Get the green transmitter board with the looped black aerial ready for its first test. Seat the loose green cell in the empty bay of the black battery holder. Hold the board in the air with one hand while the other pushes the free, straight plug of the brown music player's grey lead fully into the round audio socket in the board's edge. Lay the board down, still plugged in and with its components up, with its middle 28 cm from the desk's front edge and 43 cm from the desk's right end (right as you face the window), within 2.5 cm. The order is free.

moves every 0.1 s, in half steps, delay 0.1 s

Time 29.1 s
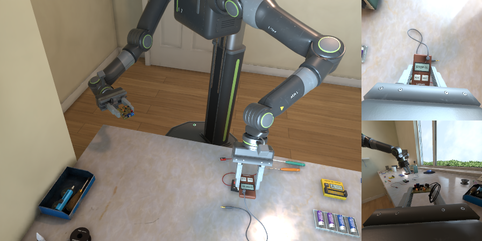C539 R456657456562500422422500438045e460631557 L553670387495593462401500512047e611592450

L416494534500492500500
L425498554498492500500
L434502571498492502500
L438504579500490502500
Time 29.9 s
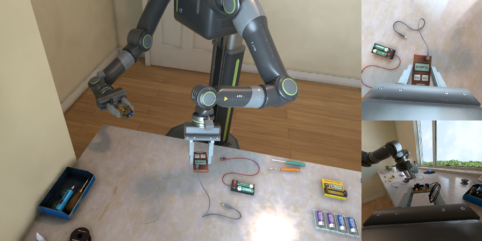C539 R456657456562500422422500438045e460631557 L520672413500592461400499498047e590630457

L440508583500492500500
L440508583500492500500
L440508581500492500500
L448512571500492500500
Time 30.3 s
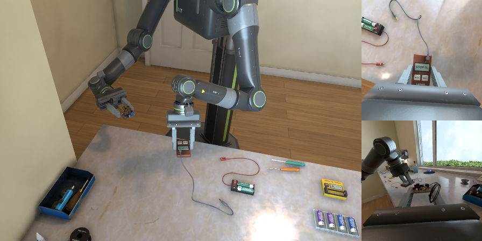C539 R456657456562500422422500438045e460631557 L506674431502592462400499492047e571649473

L459518556500494500500
L478528531
L493536512
L502538504
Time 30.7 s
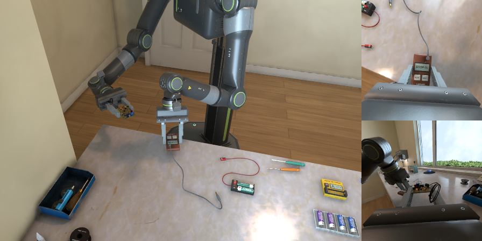C539 R456657457562500422422500438045e460631557 L499680441504592462401499488047e558658489

L502536502
L500528502
L500516502498498500521
L502506502
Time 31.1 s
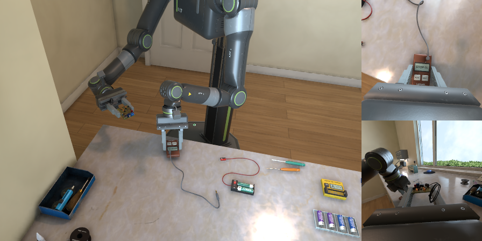C539 R456657456562500422422500438045e460631557 L499687441504592462401499488047e559659493

L502500502500500500500
L500498502
hold
hold
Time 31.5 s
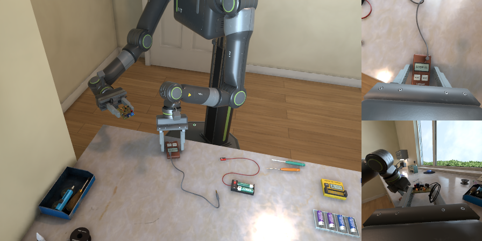C539 R456657456562500422422500438045e460631557 L499688441504592462401499488068e559659494

hold
hold
L502486502
L502470502
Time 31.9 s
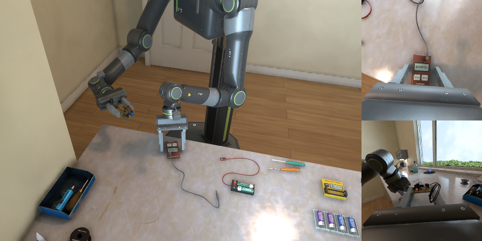C539 R456657456562500422422500438045e460631557 L499687441504592462401499488068e559659494

L502454498500496502500
L504448494502488506495
L513462485505472514500
L519480473507456522490
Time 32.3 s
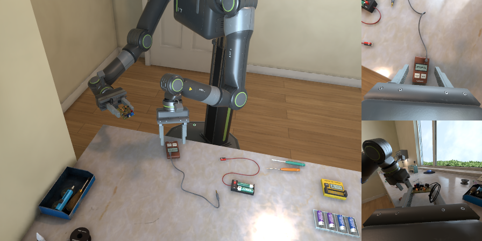C539 R456657457562500422422500438045e460631557 L499678439503593463402495481068e558658488

L524492465507446528500
L526500465508442530496
L526500463508440530500
L526500463508438530495
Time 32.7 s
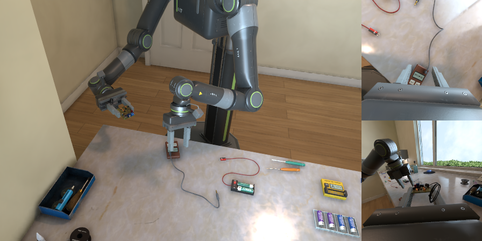C539 R456657456562500422422500438045e460631557 L505677431497595469421479442054e569651474

L526498461509438528500
L528500461507438524495
L526500461507436522500
L528500461507436520495
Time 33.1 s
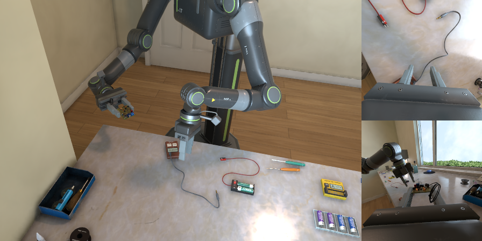C539 R456657456562500422422500438045e460631557 L511678422492595471463470412044e581641465

L530498459509434518500
L530498459509434518496
L528498461511434517500
L528500463513434513495
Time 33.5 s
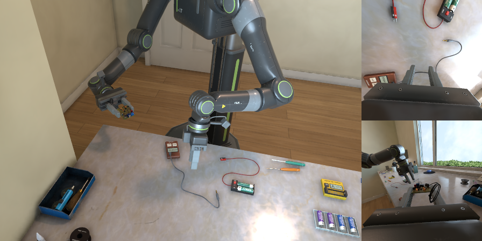C539 R456657456562500422422500438045e460631557 L517678413492596474514475404035e587633458

L528500461513436511500
L530500463513436511497
L530498465516436509500
L530498465520436505500
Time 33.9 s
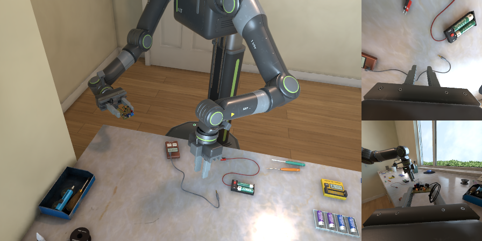C539 R456657456562500422422500438045e460631557 L523678404495598482561488422027e589626453

L530500467522436501500
L528500469524438499497
L527498471528440497500
L525498473530440496500
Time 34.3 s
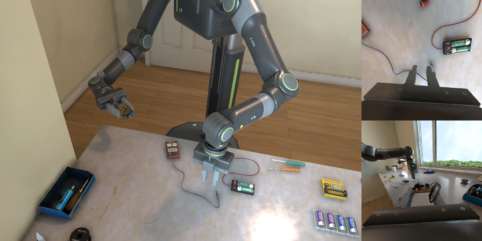C539 R456657456562500422422500438045e460631557 L530679396499600499591500459024e585621448

L525498473530442494500
L523498475528446493500
L517498483520458495500
L510496491514472497500
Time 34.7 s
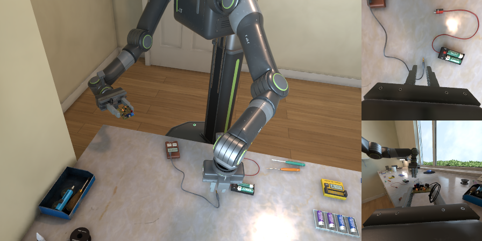C539 R456657456562500422422500438045e460631557 L535679390499598522600501501024e574618442

L508496498506486498500
hold
hold
hold
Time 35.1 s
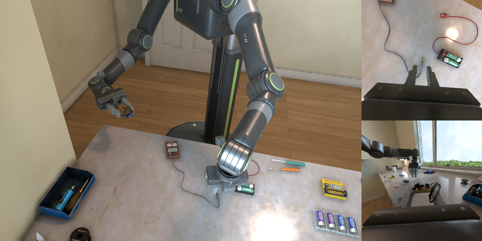C539 R456657456562500422422500438045e460631557 L536679389497596526599500511024e570616440

L500514506
L500530508500502500500
L501536512
L501536514498502500500
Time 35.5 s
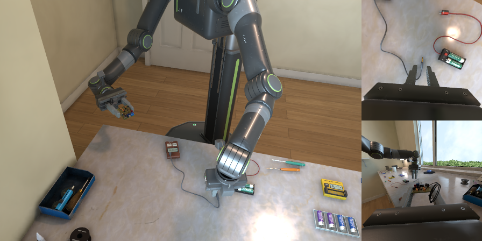C539 R456657456562500422422500438045e460631557 L536683389498596526600500510024e569618441

L501526510
L500514508
L500504506
hold
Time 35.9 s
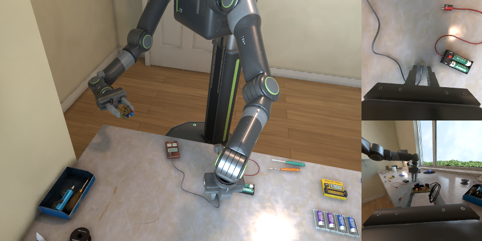C539 R456657456562500422422500438045e460631557 L536689391498597526600500509024e568621442

hold
L502498504500500500476
hold
hold
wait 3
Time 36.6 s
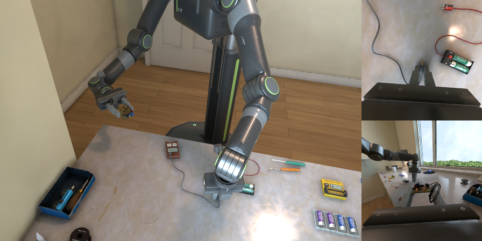C539 R456657456562500422422500438045e460631557 L536689391498597526600500509008e568621442

hold
hold
L500484502
L500470502
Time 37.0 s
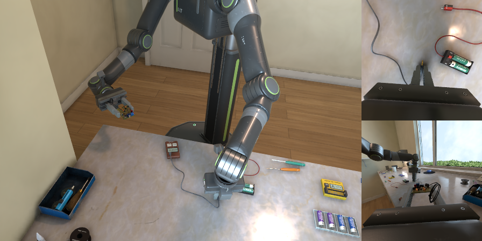C539 R456657456562500422422500438045e460631557 L536689391498597526600500509007e568621442

L500450504
L494436510498498502500
L473440521492492504500
L450454536488486505500
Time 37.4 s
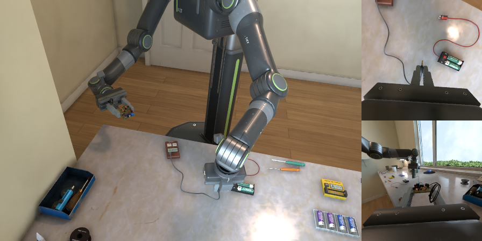C539 R456657456562500422422500438045e460631557 L534678392497597524599500511007e573618441

L429466548484480507500
L419472556484478509500
L415476560488476509500
L415478560493476510500
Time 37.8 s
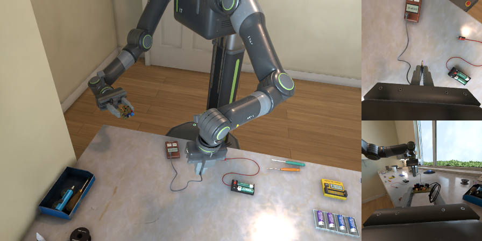C539 R456657457562500422422500438045e460631557 L518671402490599511597507525007e580619444

L415478562499478510500
L415476564506478508500
L417476564514478507500
L417476566520480507500
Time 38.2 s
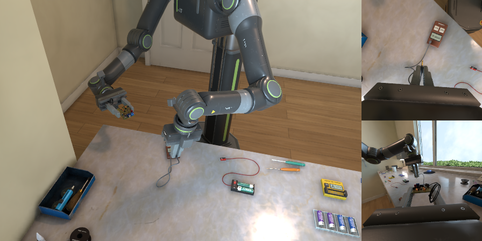C539 R456657456562500422422500438045e460631557 L499666416482598509590513542007e573626447

L416476568524482507500
L416474570528482505500
L420476568532482504500
L427478566532486504500
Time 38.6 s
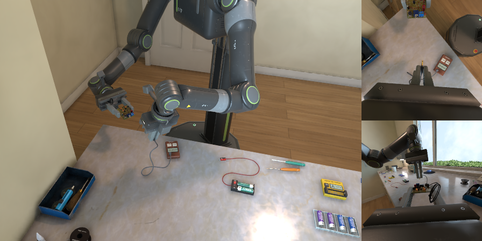C539 R456657456562500422422500438045e460631557 L480661430475594525582507557007e557632450

L441486557520492503500
L458492548508496502500
L474496535
L485496523
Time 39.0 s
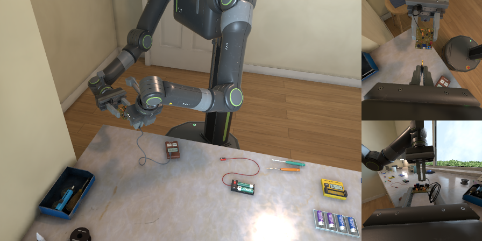C539 R456657456562500422422500438045e460631557 L468659441472589535579500562007e544636454

L493498512500500500500
hold
hold
hold
L498502508504504504500
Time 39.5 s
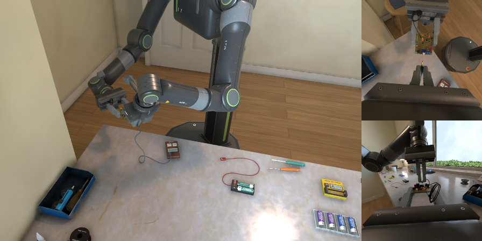C539 R456657456562500422422500438045e460631557 L466659443472589535579500562007e542637455

L495504512509510510500
L493502512511514513500
L493498510509514510500
L494496510506510506500
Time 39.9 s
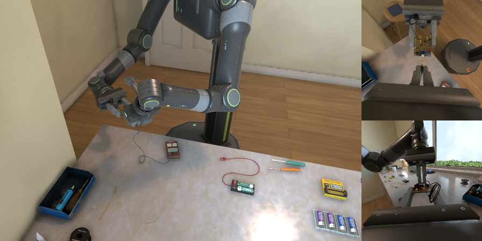C539 R456657456562500422422500438045e460631557 L465660445469585543583502556007e543637455

L495498510502504504500
L498498508
L498496506
hold
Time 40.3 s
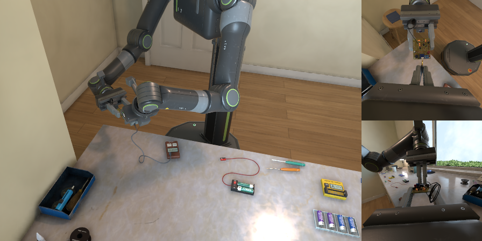C539 R456657456562500422422500438045e460631557 L464660446468583546585503553007e542637455

L500498504
L500500504
L498500504
hold
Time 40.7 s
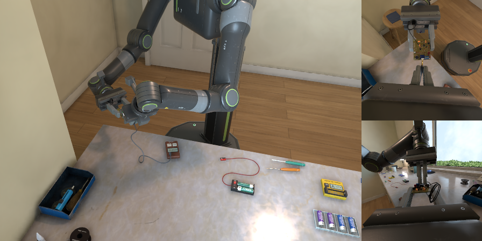C539 R456657456562500422422500438045e460631557 L463660446468583546585503553007e542637456

L498500502
L500498504496494496500
L502494504492488492500
L504494506491486490500
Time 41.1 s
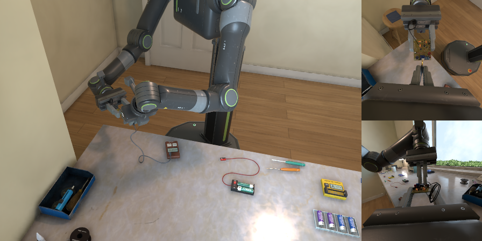C539 R456658456562501422422500438045e460631557 L463660446469584545584503554007e541637456

L504494506491488490500
L502494506494492494500
L500494506496494496500
L500496506
